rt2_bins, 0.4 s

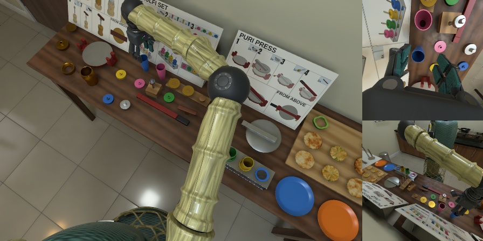R 904 -80 162, -2 1 -100, -77 63 2, 64. Base. Camera 208 -256 1043, 38 1 -93, -1 -100 -1

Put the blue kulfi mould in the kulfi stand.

0 139 137 110 128 128 128 109 128 128 128
